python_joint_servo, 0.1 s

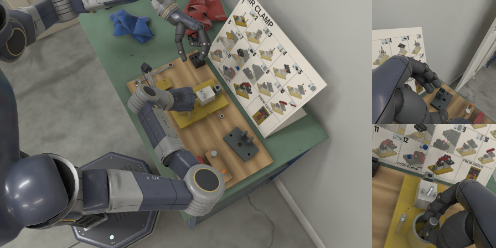R joints 19 66 -108 101 20 -78 116, 465 9 108, 11 22 -97, 97 -25 5, 9, tips 16 33 124, 24 56 125, 9 60 125, -10 42 56, -22 42 51. L joints 46 58 -70 81 110 -58 2, 523 43 285, -34 -76 -56, -86 49 -13, 34, tips 15 -22 124, 24 -71 125, 7 -71 125, -10 -40 66, -22 -39 59. Torso joints 697. Base. Camera 267 -411 1049, 16 33 -93, 88 -48 -2
right.servo_j([0.336, 1.158, -1.888, 1.762, 0.343, -1.370, 2.031])
right.gripper.move(0.009)
right.move_thumb(0.016, 0.033, 0.124)
right.move_index(0.024, 0.056, 0.125)
right.move_middle(0.009, 0.060, 0.125)
right.move_ring(-0.010, 0.042, 0.056)
right.move_little(-0.022, 0.042, 0.051)
left.servo_j([0.796, 1.014, -1.224, 1.414, 1.918, -1.011, 0.028])
left.gripper.move(0.034)
left.move_thumb(0.015, -0.022, 0.124)
left.move_index(0.024, -0.071, 0.125)
left.move_middle(0.007, -0.071, 0.125)
left.move_ring(-0.010, -0.040, 0.066)
left.move_little(-0.022, -0.039, 0.059)
torso.move(0.697)
base.move(0.000, 0.000, 0.000)

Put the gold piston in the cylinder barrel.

right.gripper.move(0.018)
right.move_thumb(0.015, 0.027, 0.124)
right.move_index(0.025, 0.063, 0.125)
right.move_middle(0.010, 0.066, 0.125)
right.move_ring(-0.010, 0.042, 0.057)
right.move_little(-0.022, 0.041, 0.052)
left.move_index(0.024, -0.072, 0.125)
left.move_ring(-0.010, -0.040, 0.065)
left.move_little(-0.021, -0.039, 0.059)
